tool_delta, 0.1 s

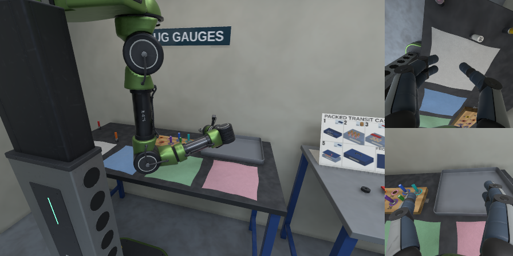R 119 396 926, 19 37 91, 98 0 -20, 126, tips 0 -75 146, 12 74 147, -12 74 147. L -772 444 988, 1 100 0, 9 0 100, 40, tips 0 29 146, 12 -28 147, -12 -28 147. Base. Camera 577, 0 38 93, 100 -1 0

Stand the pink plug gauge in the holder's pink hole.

R500500500500500500500i500500500 L564486500500501481501t500500500i500500500m500500500 B500500500
